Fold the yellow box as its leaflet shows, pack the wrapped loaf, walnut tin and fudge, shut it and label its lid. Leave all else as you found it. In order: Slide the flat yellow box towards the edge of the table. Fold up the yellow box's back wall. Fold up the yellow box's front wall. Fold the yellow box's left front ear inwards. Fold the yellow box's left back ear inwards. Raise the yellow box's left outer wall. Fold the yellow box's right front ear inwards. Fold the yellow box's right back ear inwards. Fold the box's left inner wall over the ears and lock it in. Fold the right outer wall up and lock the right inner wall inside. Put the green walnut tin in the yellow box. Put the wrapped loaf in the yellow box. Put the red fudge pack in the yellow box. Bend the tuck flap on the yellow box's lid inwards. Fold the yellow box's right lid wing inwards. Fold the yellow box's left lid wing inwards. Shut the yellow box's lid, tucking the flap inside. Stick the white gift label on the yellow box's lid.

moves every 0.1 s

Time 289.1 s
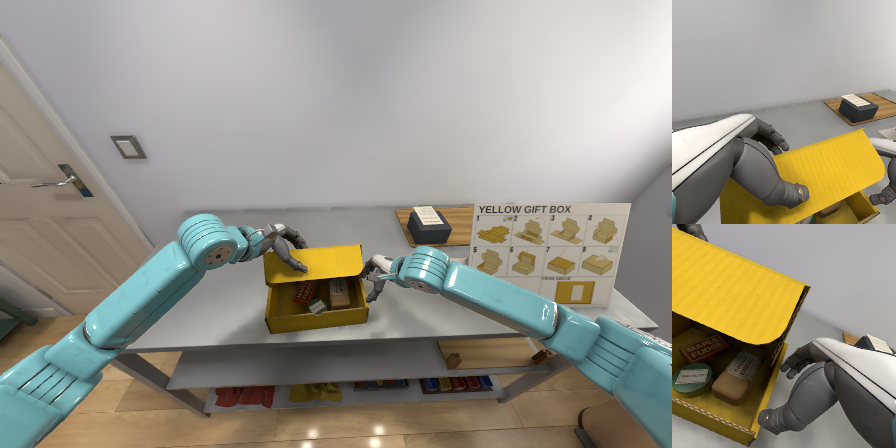C540 R522627338466594494500506600062t517509624i520587625m505585625e601584277 L480599338561580502511495401055t516490625i521420625m504419625e402588270

Rt498502500i501499500m500499500 L502530487520500511500t498496500i500501500
Rt499507500i500497500m500497500 L503529483525499513500t499491500i500504500m500502500
L503528481527498514500
Rt498505500m500499500 L504528482527497514500
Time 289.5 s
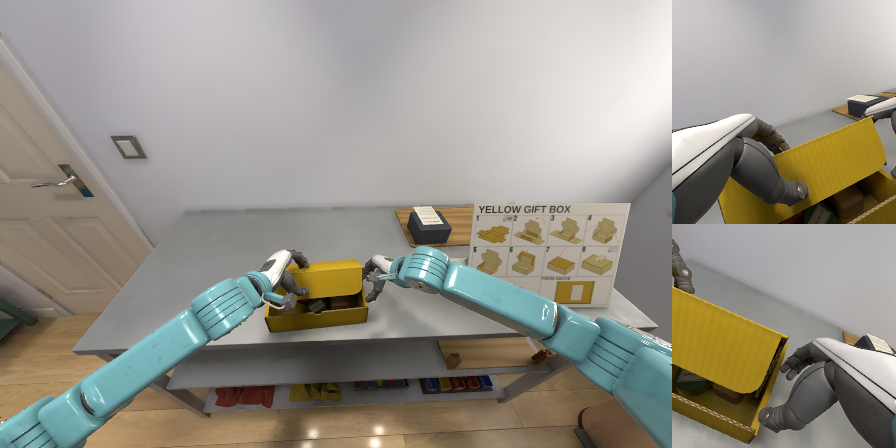C540 R522627338466594494500507600057t517512624i520585625m505582625e601584277 L481610332545583533510532406050t517486625i521423625m505419625e401598257

Rt498503500i501498500 L504530485526495514500e513526458
Rt498501500i501499500 L504531487526494513500e517524458
Rt498500500i501500500m500501500 L503527489522496511500t499498500
Rt497500500 L502516494512498506500t500499500i500499500m500501500
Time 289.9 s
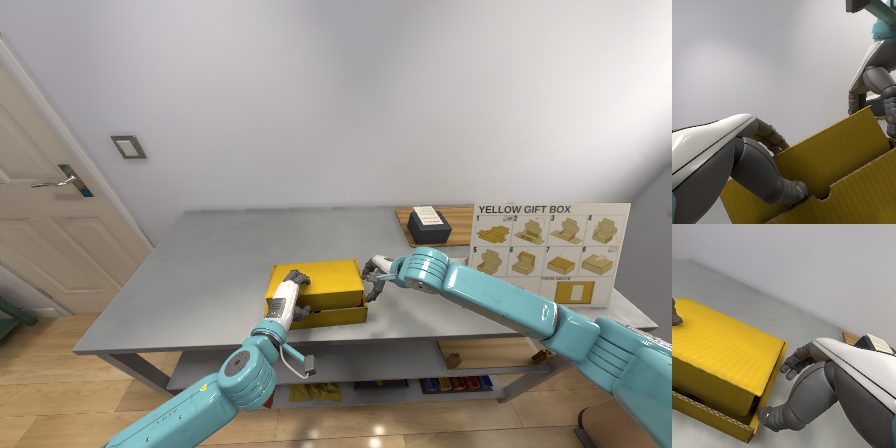C540 R522627338466594494500507600057t518512624i521585625m505583625e600584277 L481621327529574561508562422049t516486625i521423625m504419625e407607240

Rt497499500 Lt500500499i500499500
Li500499500
Ri500501500 Lt500501500i500499500
Rm500501500 Li500499500m500500499
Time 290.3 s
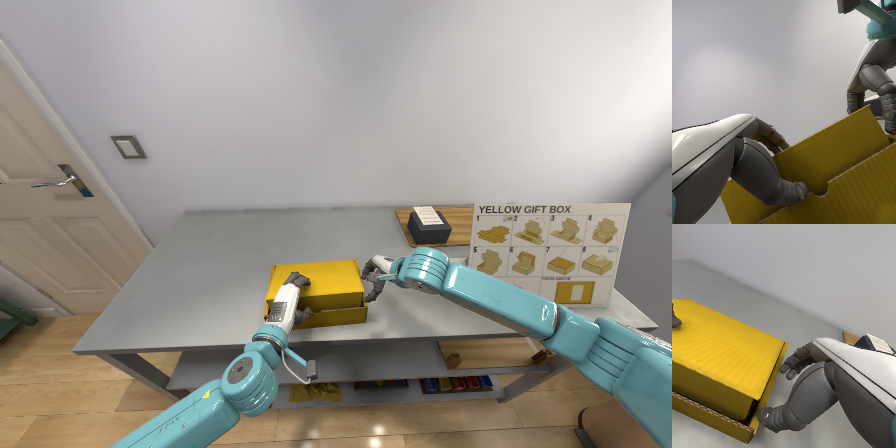C540 R522627338466594494500507600058t518511624i521585625m505583625e601584277 L481621327529573562508563423050t516486624i521422625m504419625e408608239

R500500501500500500500
hold
Lt499500500m500501500
R499501499
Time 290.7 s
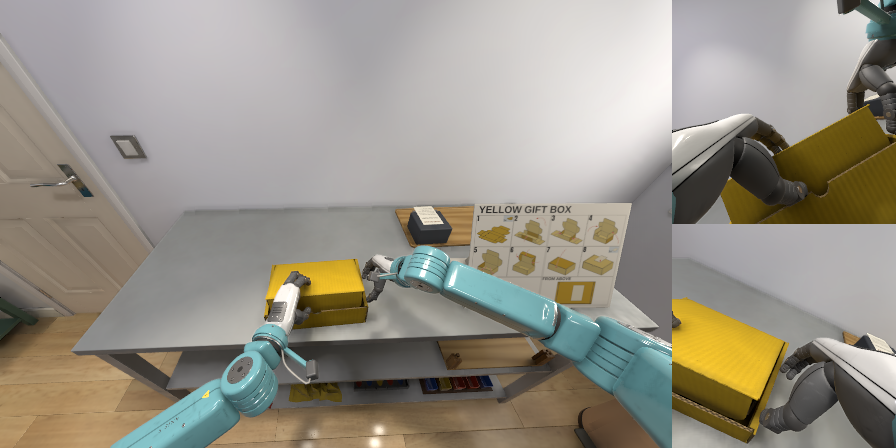C540 R522627338466594494500507600059t516511624i521585625m505584625e601584277 L482621327529573562508563422051t516486624i521421625m504419625e408608239

hold
L500501502499500500500
Rt500498500 L500500502493500500500t499499500
R499500500t500497500i501501500m500502500 L500498501487500499500
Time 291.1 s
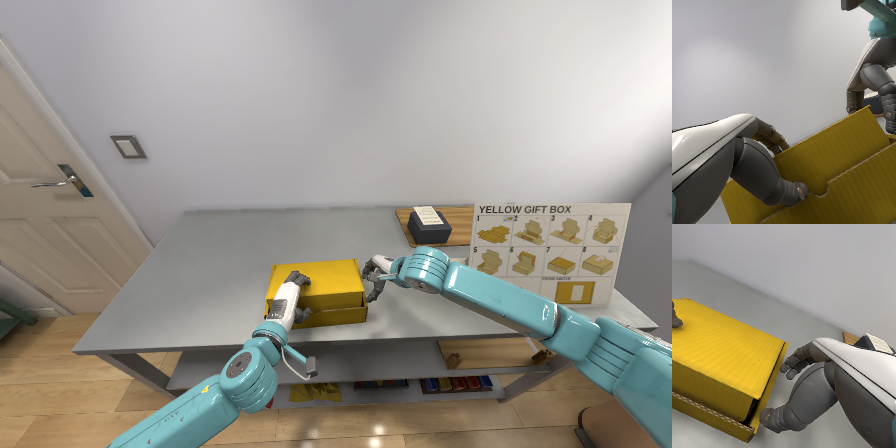C540 R522627338466594494500507600059t516511624i521586625m505584625e601584277 L482621327529577557509557419052t516487624i521421625m505418625e408608240

R499495500501499500500t499495500m500503500 L500497501483501498500i500501500
R500489500i501501500 L500497500481501498500t500496500i500502500m500503500
R512482499504500505500 L500500499481500499500
R528480497506502510500i500501500 L500504498481500500500t500501500i500498500
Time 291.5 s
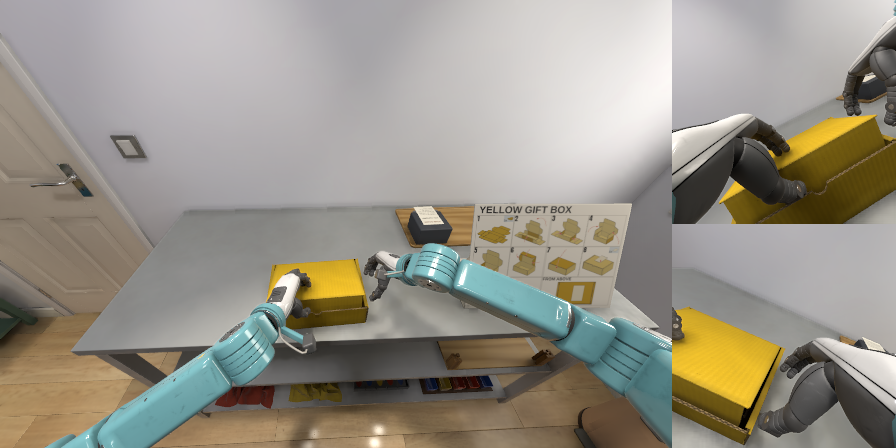C540 R525621337462592497500503600065t515507624i521587625m505587625e604582275 L482620326531588535509534406048t515484624i521423625m505418625e408605247

R541478495508503515500 L501508499482500501500m499503500e503494520
R546477494509503517500 L501511499484500501500m499504500e504494518
R548478494509504517500 L501512500488500501500
R546479494509504516500 L501510500491500501500
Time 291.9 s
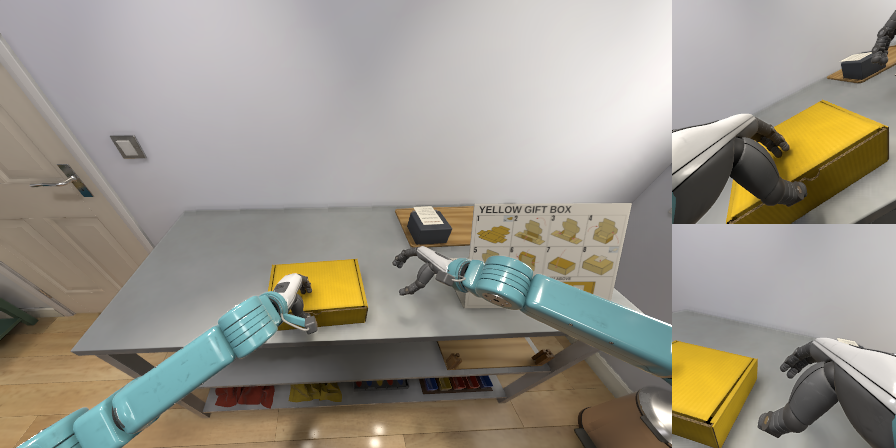C540 R543611335442580511506491599066t515506624i521587625m505587625e622573258 L482625325529594516508514401050t515486624i521420625m504420625e409603254

R530486496506502511500 L500510500494500501500m500503500
R511494499 L500509501496499501500
L499508501497499500500
R500501501500500500500 Lm499501501
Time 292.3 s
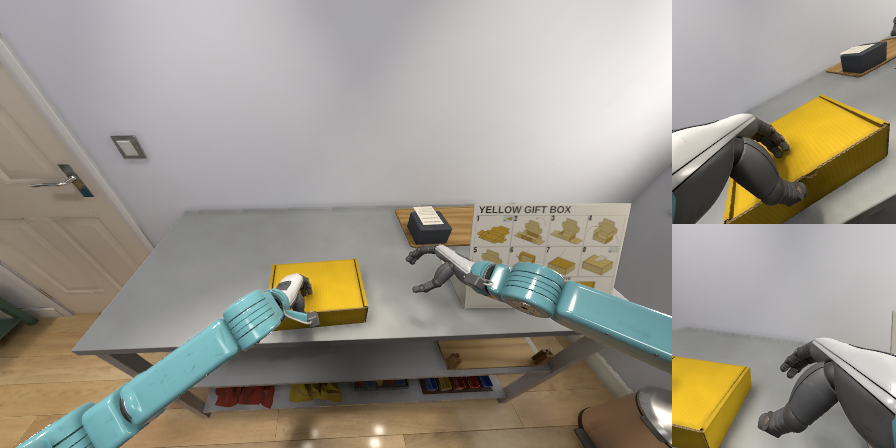C540 R548609335436576515508487599066t515506624i521587625m505587625e627567251 L482626326529595513509510401049t515486624i521420625m505422624e411603256

Lm499500502
Lm499499502
hold
Lm499498502
hold
R499500500
Lm498497503
hold
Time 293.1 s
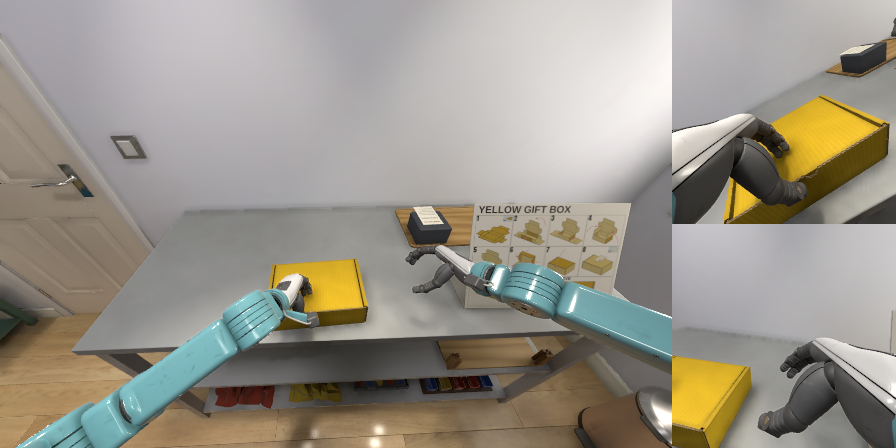C540 R548609334436576515508487599066t515506624i521587625m505587625e627567251 L482626326529595513509511401050t515486624i521420625m504422625e410603256

hold
Lm499496502
hold
R504497504496501497500t500506500i500494500m500495500 L498503499t500495500i500505500m500504501
R513490509487504490500t500512500i500489500m500489500 L496491499497502499500
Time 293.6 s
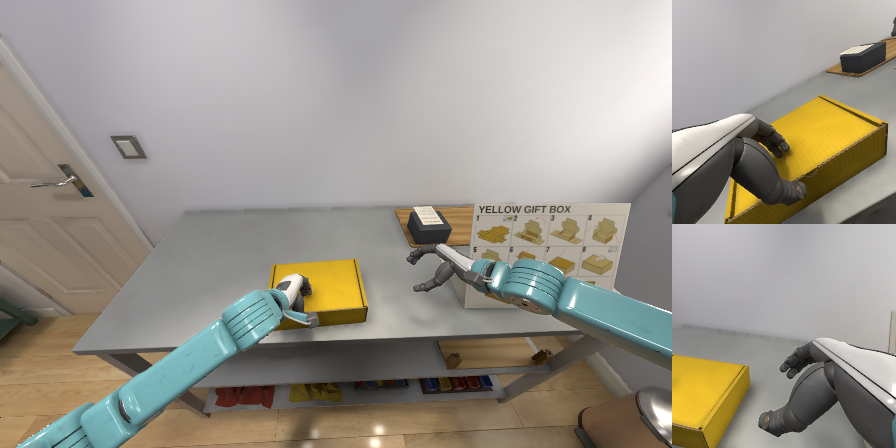C540 R549608335439578512509491599060t515509624i521584625m505584625e627566252 L482625325529595512509510401046t515484624i521423625m504422626e410603256

R521484513481506484500t500513500i500487500m500488500 L488483501498505495500t500495500i500505500m500505500
R523482514478506482500t501507500i500496500m500499500 L476480502498511488500t500496500i500505500m500506499
R523483513477506482500t500499500i500499500m500499500 L466483501498515483500t500496500i500505500m500506499
R523483513477506482500t500502500i500498500m500497500 L462484501498517481500t500496500i500504500m500506500
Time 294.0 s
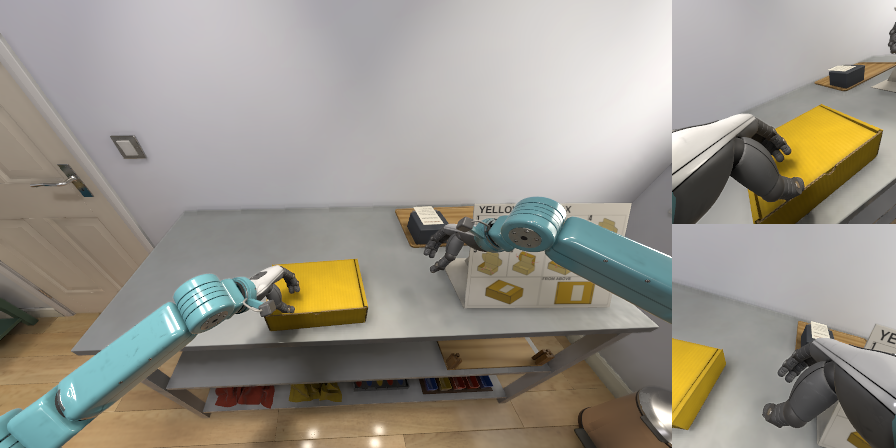C540 R560601340461591490519519596045t515517624i521576625m505577625e624562264 L472618325546589503493507400034t515479624i521429625m504430625e397596253

R519486510482505485500t500508499i500493499m500495499 L463486501498517480500t500496500i500505500m500505500
R510493505490503492500t500501500i500499500m500499500 L464487502498516481500t500496500i500504500m500505500
R503499501497501497500t500502500i500498500m500499500 L465487503498515482500t500496500i500504500m500505500e478479488
Rt500498501i500501501 L465487503498515482500t500496500i500504500m500505500e495498491
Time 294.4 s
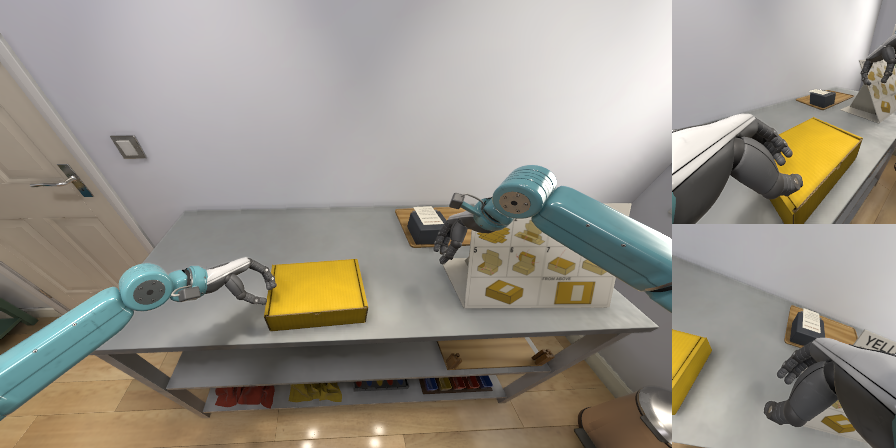C540 R564598341469593479525529592038t515521624i521573625m505574625e619561273 L457612325566574487472508404024t516474624i521434625m504436625e381583247

L468488501499515482500t500495500i500504500m500505500e505508496
Ri500501500 L480491500500511488500t500495500i500505500m500505500
L493496499500505495500t500495500i500505500m500505500
Lt499495500i500505500m500505500
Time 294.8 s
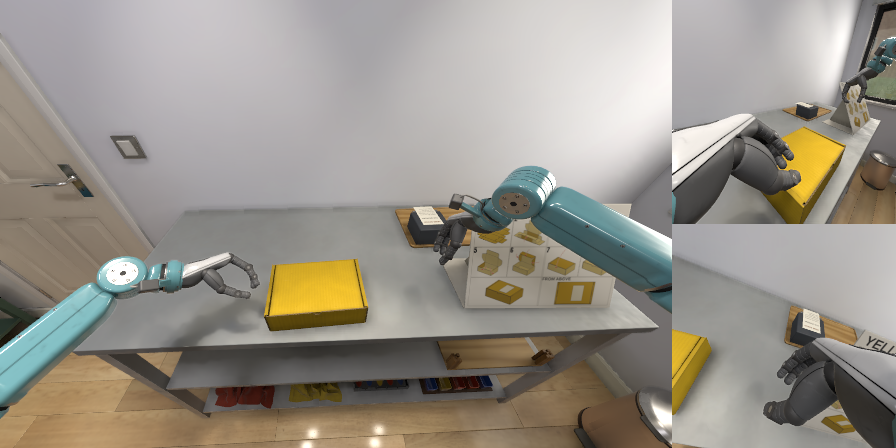C540 R564598341470593479525529592039t515520625i521573625m505573625e619561273 L450609325574564478462512408012t516469624i521440625m504442625e382586246

Lt499495500i500505500
R500500501 Lt500495500i500504500
Lt500499500i500501500
L501500500t501495498i500503499m500502499
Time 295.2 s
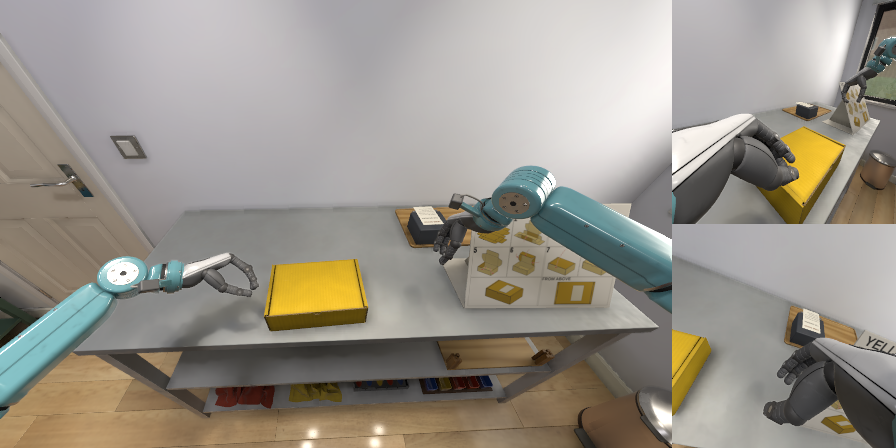C540 R564599342470593479525529592039t515520625i521573625m505573625e619561273 L450609325574564478462512408005t515464624i521444625m504445625e382586246

L501499499t500498500i500501500m499500500
L501499499t500497499i500502499m500501499
Lt500494498i500504498m500502499
Lt500500501i500499500m500499500
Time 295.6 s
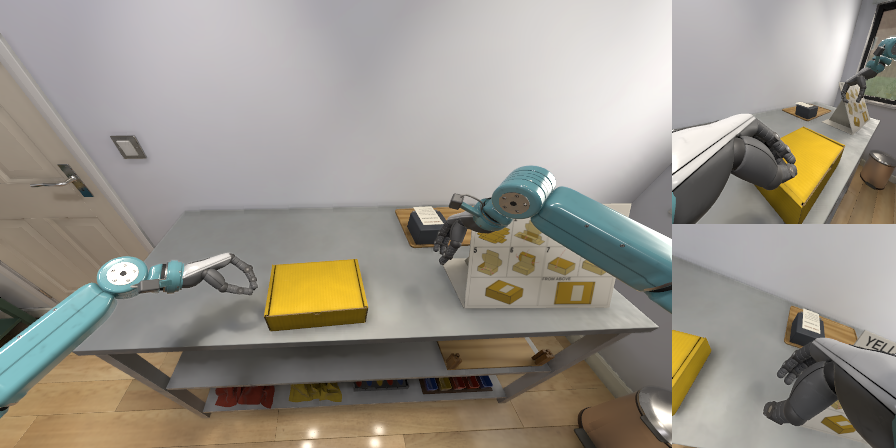C540 R564598342470593479525529592039t515520625i521573625m505573625e619561273 L451609325574564478462512408000t515459623i521447624m504447624e382585246

Lt500502501i500498501
Lm500498501
Re503492500
Re505485500
Re505480501
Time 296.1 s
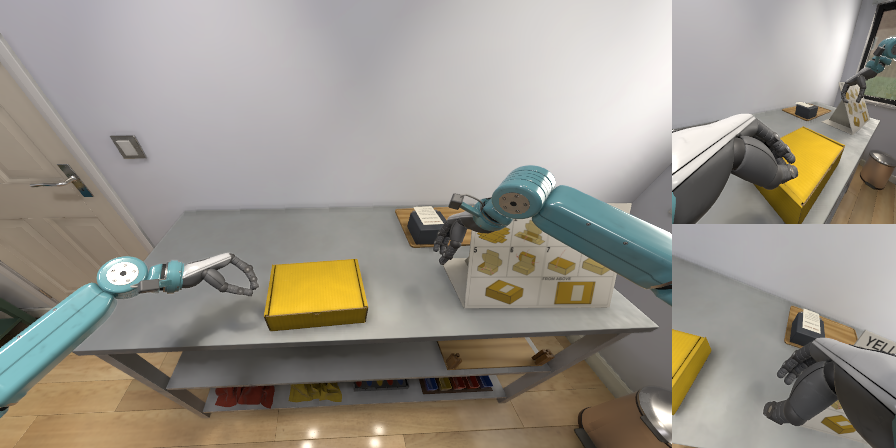C540 R564598342470593479525529592039t515520625i521573625m505573625e620558273 L451608325574564478462512408002t515462624i521445625m504444625e382585246

Re505479500
Re504480500
Re503480501
Re502480501
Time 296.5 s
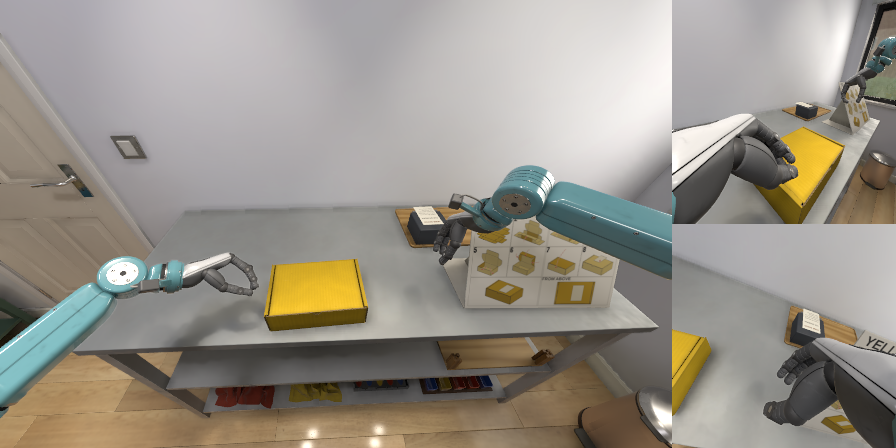C540 R564598342470593479525529592039t515520625i521573625m505573625e621549273 L451608325574564478462512408002t515462624i521445625m504444625e382585246

Re502482500 L500500500
Re500481502
Re501481500
Re500480500
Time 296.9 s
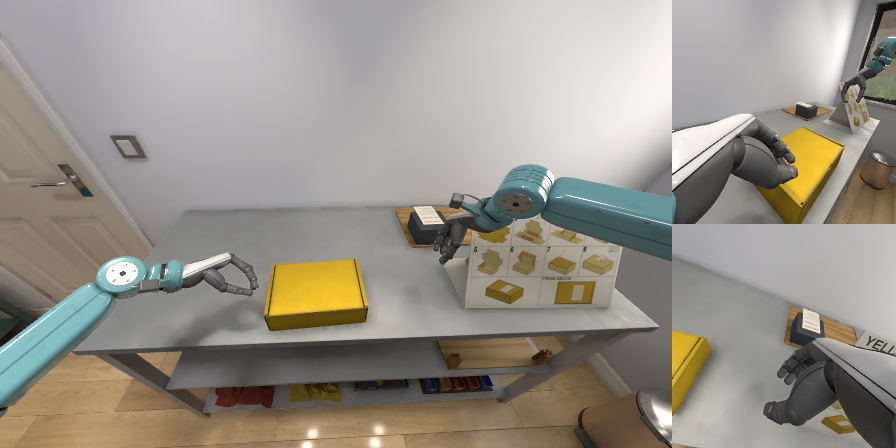C540 R564598342470593479525529592039t515520625i521573625m505573625e622541273 L451608325574564478462512408002t515462624i521445625m504444625e382585246

Re498480502
Re497482503
R500500500
hold
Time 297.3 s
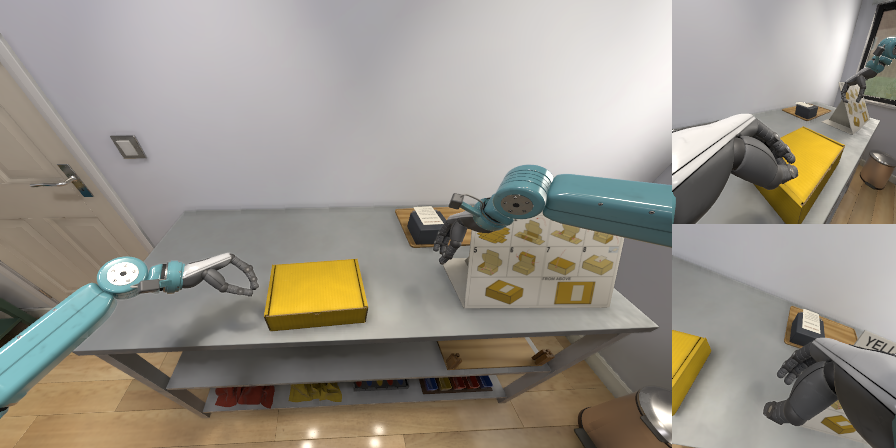C540 R564598342470593479525529592039t515520625i521573625m505573625e621534274 L451609325574564478462512408002t515462624i521445625m504444625e382585246

hold
hold
B501499501
B504493508
B509483521
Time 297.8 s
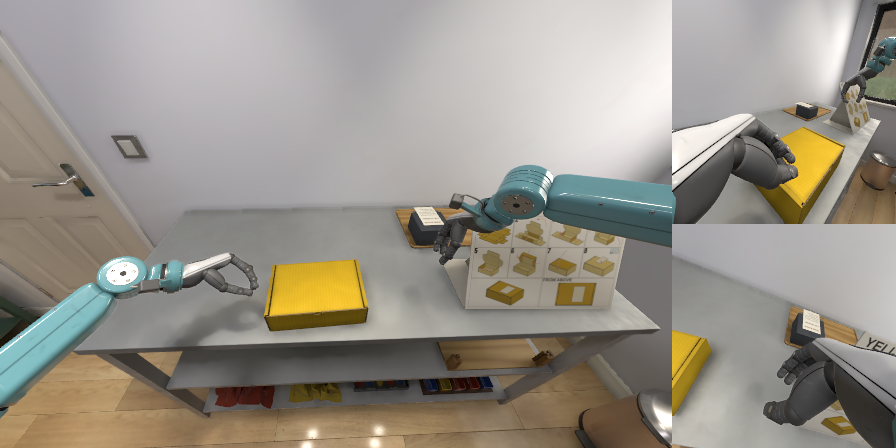C540 R565598342470593479525529592039t515520625i521573625m505573625e622535274 L451608325574564478462512408002t515462624i521445625m504444625e383585246

B516472536
B523462548
B528455557
B531450564
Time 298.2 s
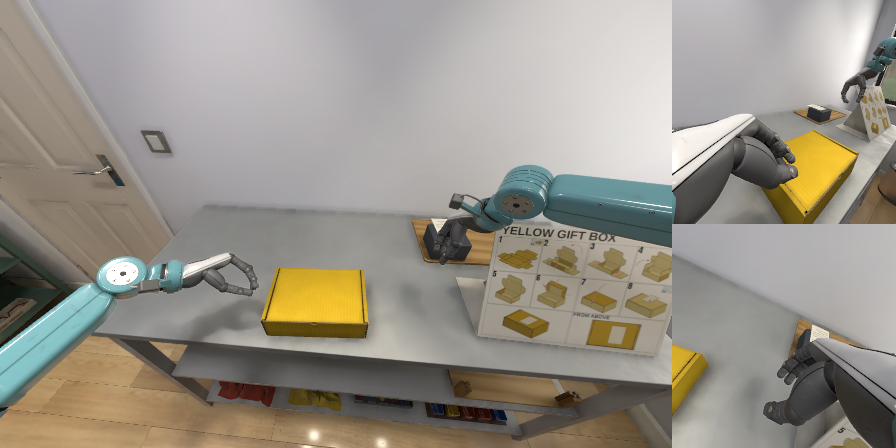C540 R564598342470593479525529592039t515520625i521573625m505573625e621535274 L451608325574564478462512408002t515462624i521445625m504444625e382585246

B532448567
B532448567
B531451564
B528455558
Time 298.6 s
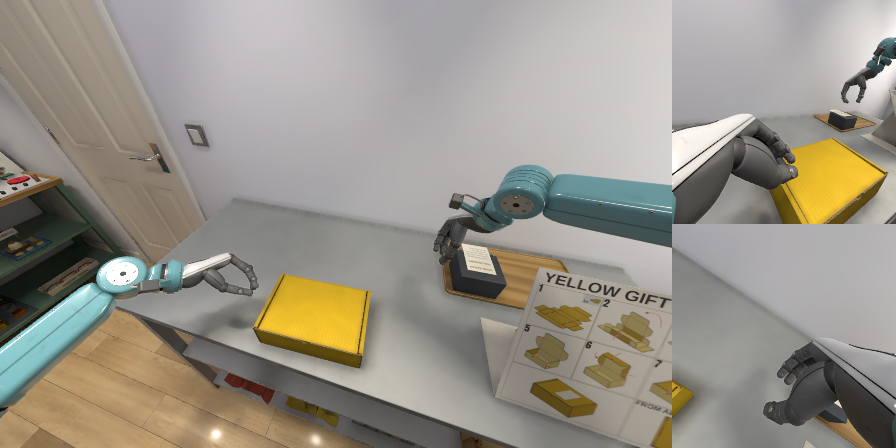C540 R564598342470593479525529592039t515520625i521573625m505573625e620535274 L450608325574564478462512408002t515462624i521445625m504444625e382585246

B523462549
B517471538
B511482524
B504492510
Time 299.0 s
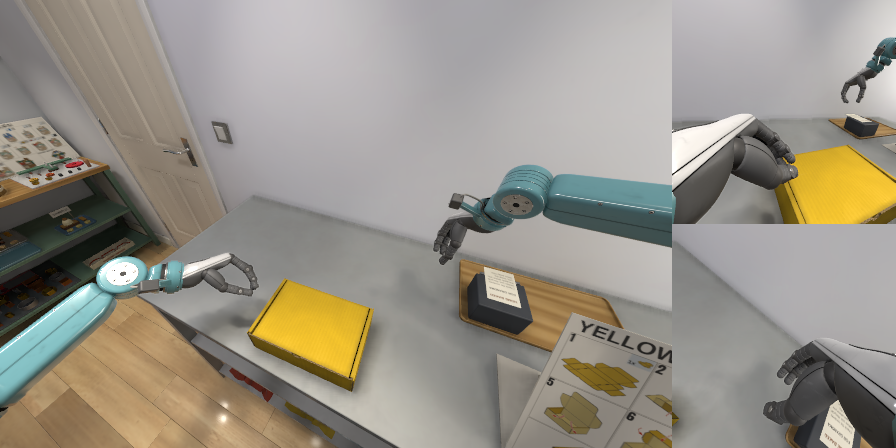C540 R564599342469593479525529592039t515520625i521573625m505573625e620535274 L450608325574564478462512408002t515462624i521445625m504444625e382585246

hold
hold
hold
hold
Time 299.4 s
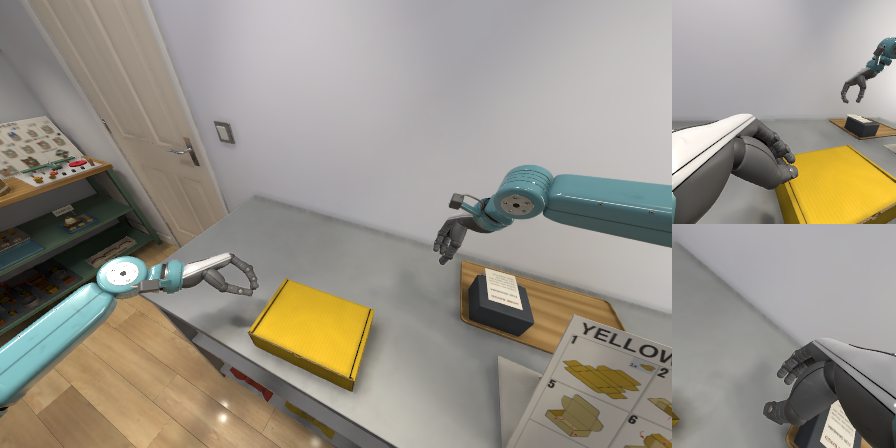C540 R564598342470593479525529592039t515520625i521573625m505573625e621535274 L451608325574564478462512408002t515462624i521445625m504444625e382585246

hold
hold
R523506503498501498500
R546513506496501497500
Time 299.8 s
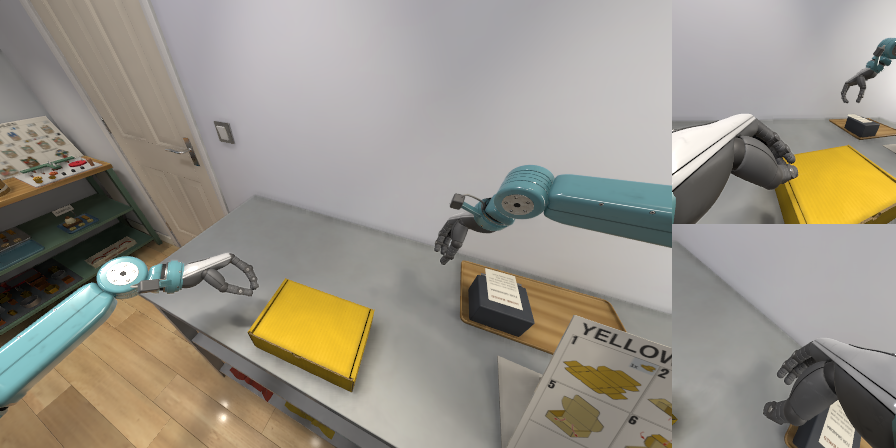C540 R568599342471593478526530592039t515520625i521573625m505573625e622535273 L451609325574564478462512408002t515462624i521445625m504444625e383585246

R557517507495501496500
R557517507495501496500
R556517507495502496500
R556517507495502496500e500504501
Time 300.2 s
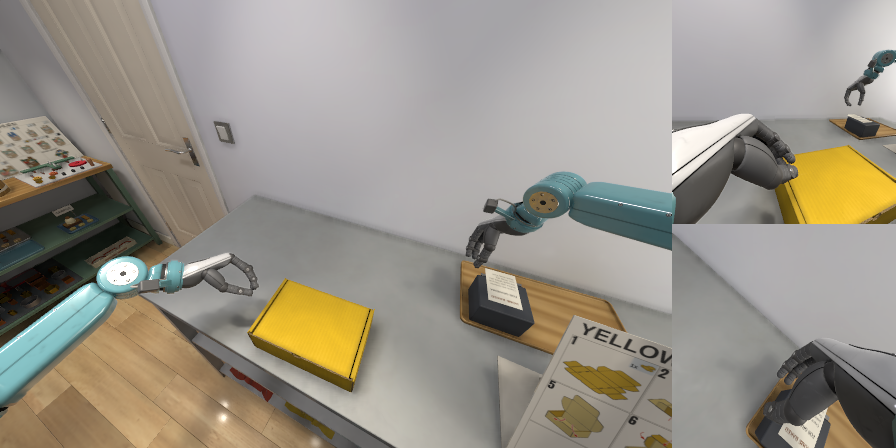C540 R592606345475593472529535589039t515520625i521573625m505573625e624538270 L451608325574564478462512408002t515462624i521445625m504444625e382585246

R556516507495501495500e498503503
R554516508495501495500e494504509
R545522509494502494500
R533524511494502494500
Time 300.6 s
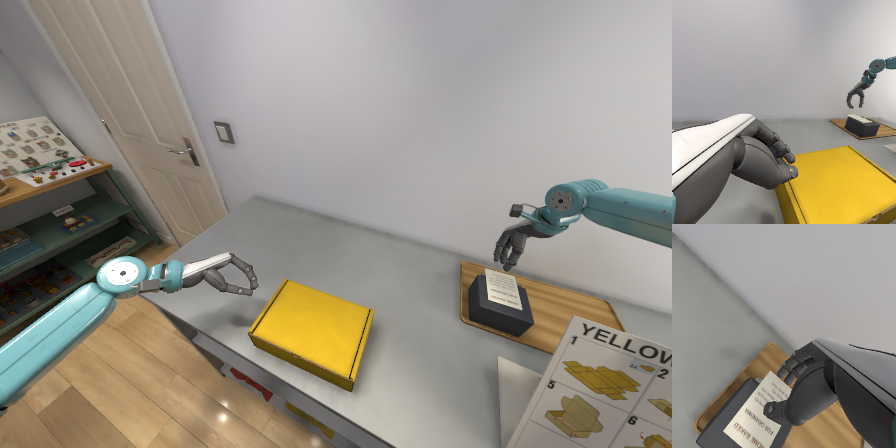C540 R614614348480591465534540585039t515520625i521573625m505573625e621541274 L451609325574564478462512408002t515462624i521445625m504444625e382585246

R518518507496501495500
hold
hold
hold
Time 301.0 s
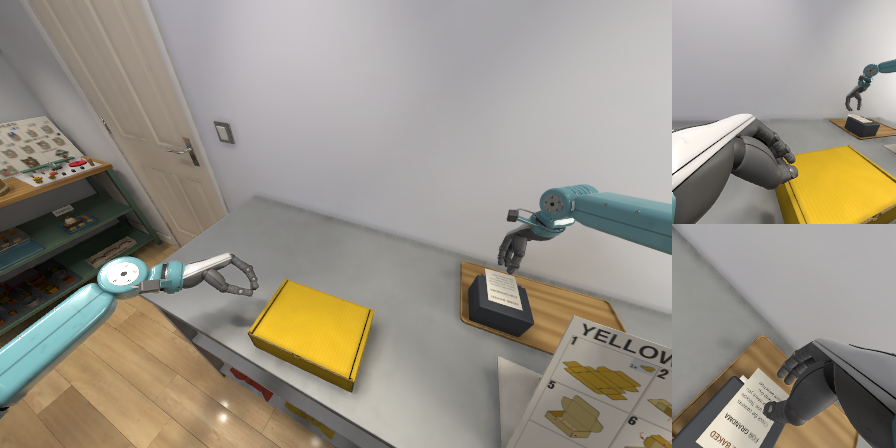C540 R619619349483591461536542583039t515520625i521573625m505573625e618543278 L451609325574564478462512408002t515462624i521445625m504444625e382586246

R500500501
hold
hold
R500507500
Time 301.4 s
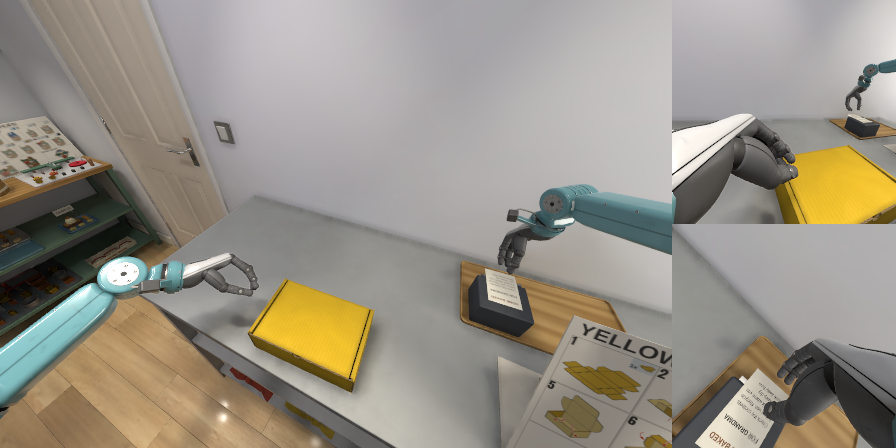C540 R619619349483591462536542583039t515520625i521573625m505573625e618543278 L451609325574564478462512408002t515462624i521445625m504444625e382586246

R500513500
R500516499
R501516499
R500515498
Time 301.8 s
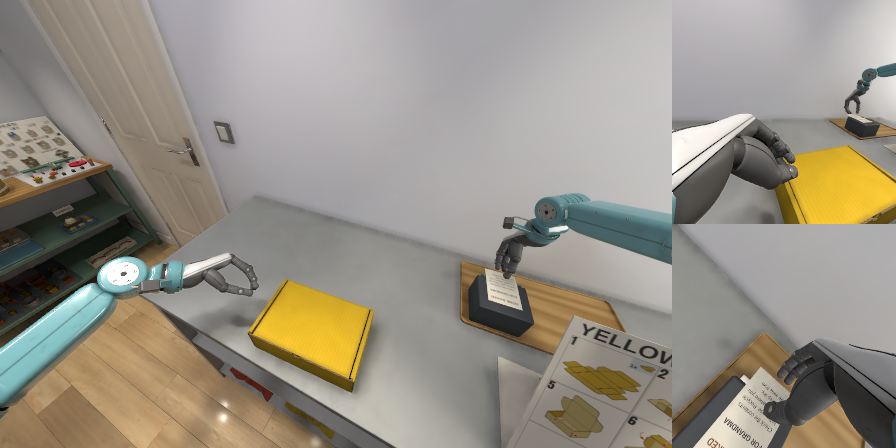C540 R619625349483591461536542583039t515520625i521573625m505573625e617546279 L451609325574564478462512408002t515462624i521445625m504444625e382586246

R499512498
R498507495
R497503492
R496501491500501500500
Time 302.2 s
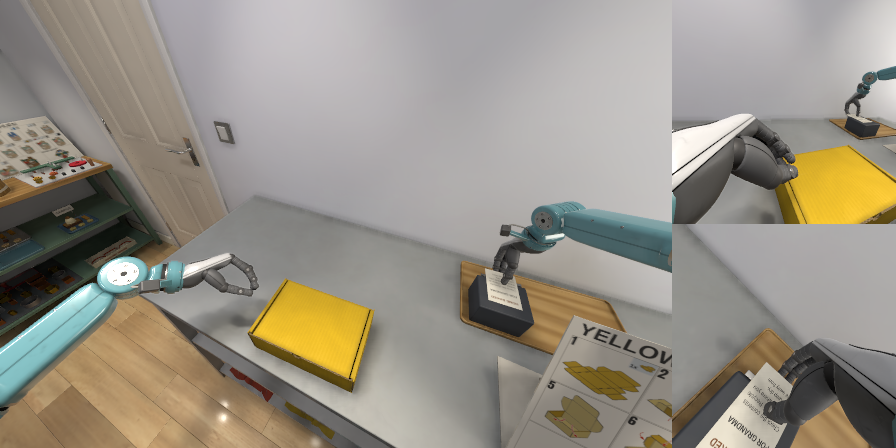C540 R618628347483591462536542583039t515520625i521573625m505573625e618547277 L451609325574564478462512408002t515462624i521445625m504444625e382586246

R496501492
R497501495
hold
hold
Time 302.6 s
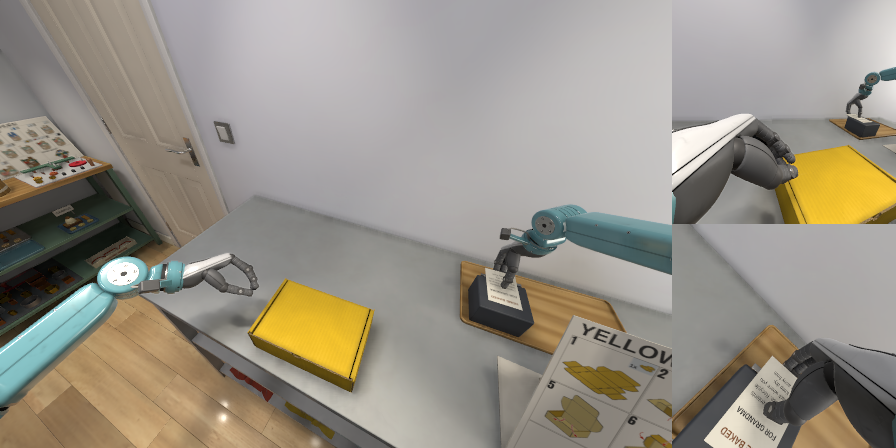C540 R617629345483591462537542583039t515520625i521573625m505573625e620546276 L451609325574564478462512408002t515462624i521445625m504444625e382586246

hold
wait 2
R501499499
hold
hold
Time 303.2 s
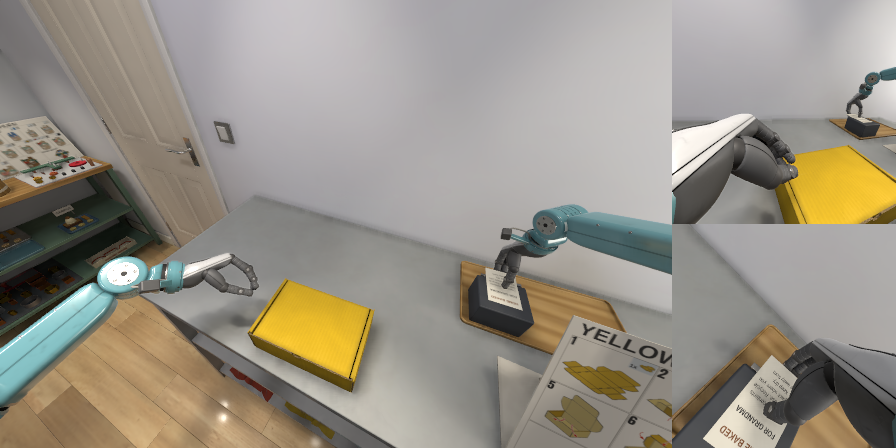C540 R617628344483591462537542583039t515520625i521573625m505573625e620546275 L451609325574564478462512408002t515462624i521445625m504444625e382586246

hold
R500498501t500504500i500497500m500498500
R500497502t500506500i500495500m500496500
R500496502t500506500m500496500
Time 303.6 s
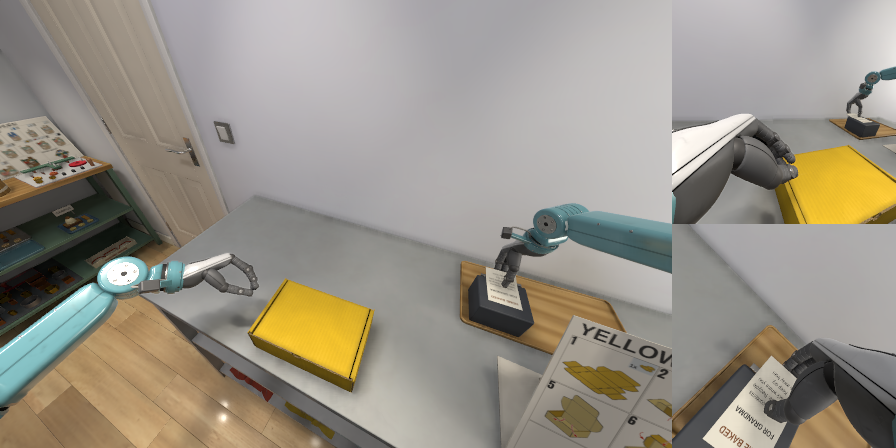C540 R617628345483591462537542583033t515523625i521571625m505571625e620546275 L451609325574564478462512408002t515462624i521445625m504444625e382586246

R501495502t500505500i500495500m500496500
R501495502t500505500i500495500m499496500
R501496502t500505500i500495500m499496500
R501496501t500505500i500495500m500496500
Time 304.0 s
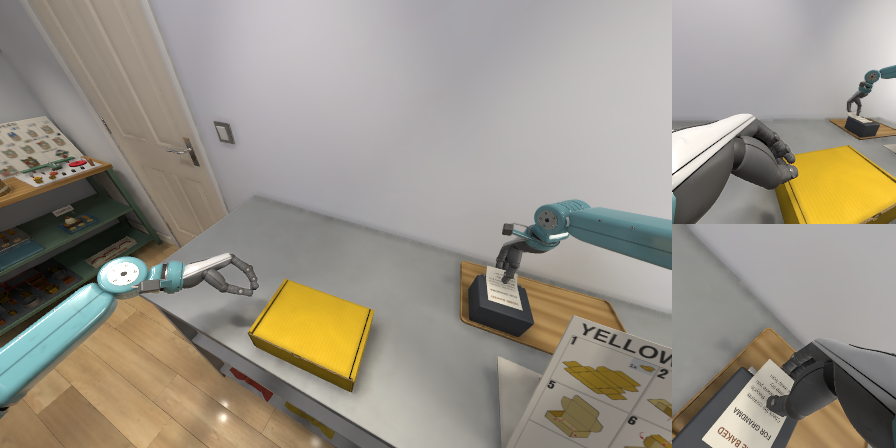C540 R617626346483591462537542583021t515530625i521565625m504566625e620546276 L451609325574564478462512408002t515462624i521445625m504444625e382586246

R501495501t500505500i500495500m500495500
R501495501t500505500i500495500m500495500
R500495501t500505500i500495500m500495500
R500496500t500505500i500495500m500495500
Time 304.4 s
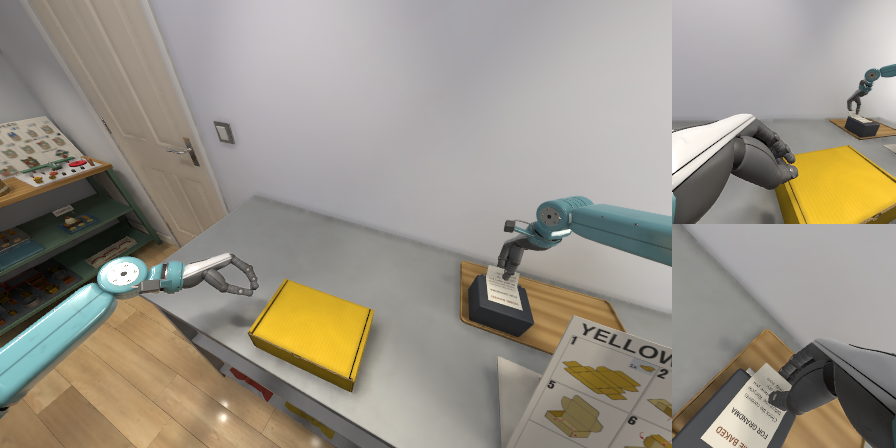C540 R618624346483591462537542583010t515535625i521559626m504560625e620545276 L451609325574564478462512408002t515462624i521445625m504444625e382586246

R500496500t500505500i500494500m500495500
R500495500t500506500i500494500m500495500
R500495500i500495500m500495500e500494501
Rm500495500
